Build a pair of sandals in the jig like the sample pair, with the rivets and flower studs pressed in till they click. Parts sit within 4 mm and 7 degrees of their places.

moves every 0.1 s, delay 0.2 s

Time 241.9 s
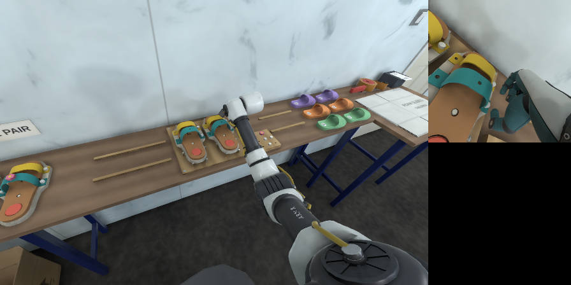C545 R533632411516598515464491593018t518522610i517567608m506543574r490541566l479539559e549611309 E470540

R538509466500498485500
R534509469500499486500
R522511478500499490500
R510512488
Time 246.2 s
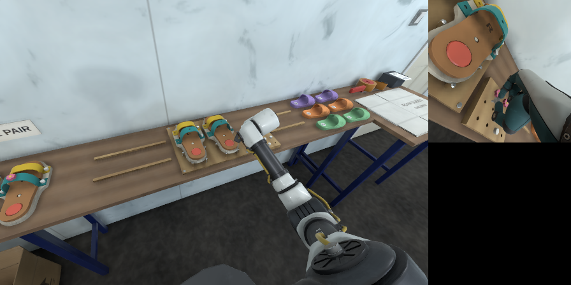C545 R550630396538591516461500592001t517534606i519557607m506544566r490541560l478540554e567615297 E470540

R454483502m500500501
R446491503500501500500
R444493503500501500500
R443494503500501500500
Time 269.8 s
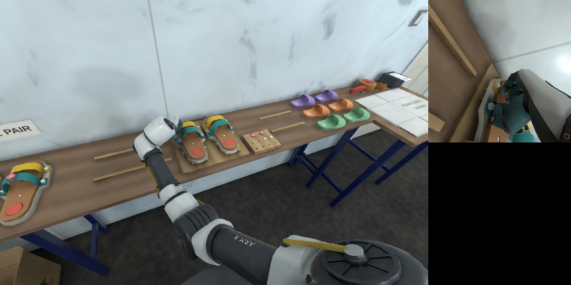C545 R468635393538587532458486590010t517529606i517565608m507544574r490540566l478539559e495613288 E470540

R500504500
R500506500
R501508500
R502510500
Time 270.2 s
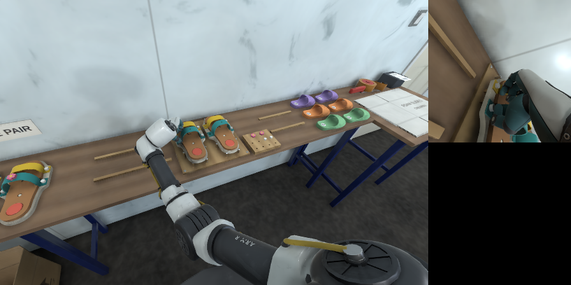C545 R467636394537587533459484590009t516530605i517565608m507544574r490540566l478539560e496614289 E470540

R502512501t502499502
R502514501t503498504
R502515502t504497504
R503516502t505497505
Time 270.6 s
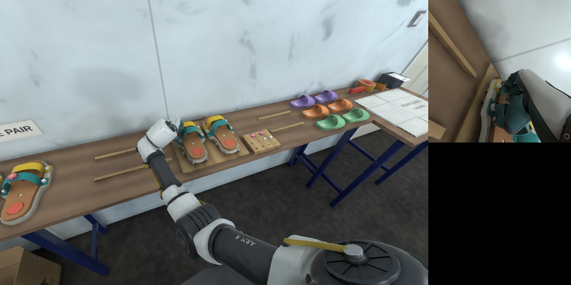C545 R467637395537587533459484590007t515531603i517565608m507544574r490540566l478539560e496614290 E470540

R503516502t506496505
Rt506495506
Rt507495507
Rt507494508
hold
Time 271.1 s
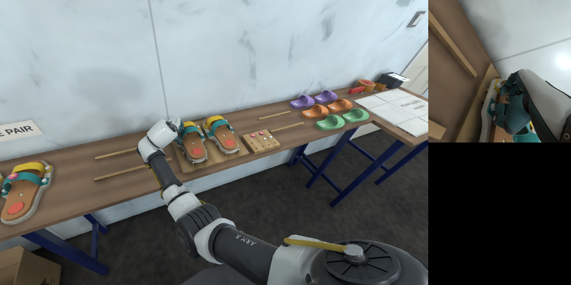C545 R467637396537587533459484590007t515532603i517565608m507544574r490540566l478539560e496614291 E470540

R502515501t508493508
R500507499t508492508
R499498497t508492508
R499493497
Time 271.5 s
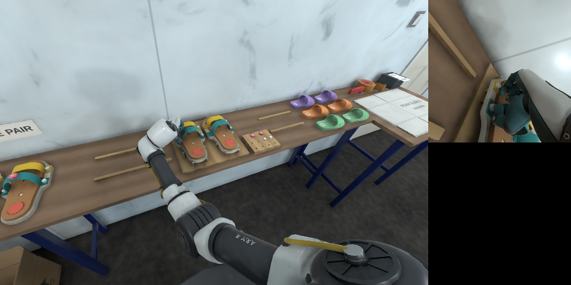C545 R467637396537587532459484590008t517531606i517565608m507544574r490540566l478539560e496613291 E470540

R499491496t506493504
R499492496t503494502
Rt500497500
Rt495503497
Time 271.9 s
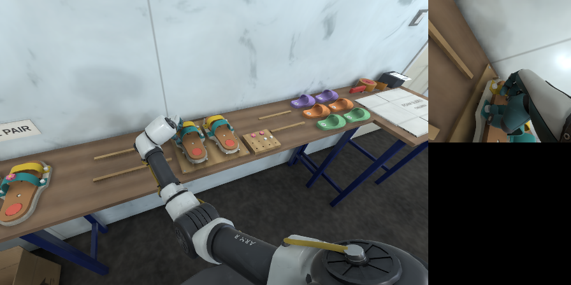C545 R467634394537587532459485590016t524523612i517565608m507544574r490540566l478539560e495613288 E470540

Rt494506495
hold
hold
R500486499
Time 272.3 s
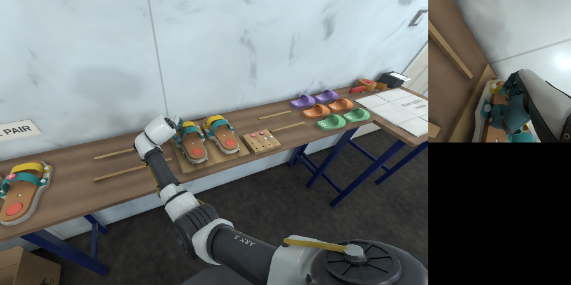C545 R467634394537587532459484590011t518528607i517565608m507544574r490540566l478539560e495613288 E470540

R502474499t500498500i500502500
R508464500
R517466500
R530473503499502501500
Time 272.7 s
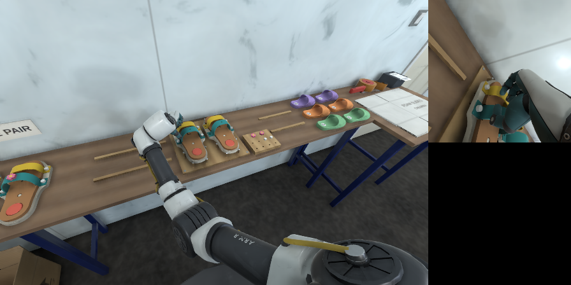C545 R469625394537587532459484590012t518528607i517566608m507544574r490540566l478539560e494611290 E470540

R542485504497504501500
R551495505497505501500
R556500506497505500500
R557502506497504500500
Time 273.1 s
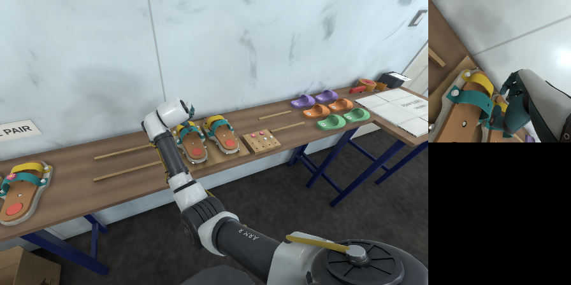C545 R485618396537588528463486592013t518527607i517567608m507544574r490540566l478539560e502613295 E470540

R558502506497504501500
R558501505497505501500
R558502505497505501500
R558501506497505501500
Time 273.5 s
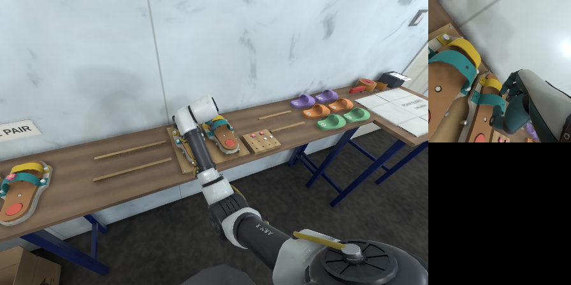C545 R509620398538590522469490595013t518527607i517567608m507544574r490540566l478539560e520617300 E470540

R558502506497504501500
R557501506498504500500
R558501506498505500500
R557502506497505501500
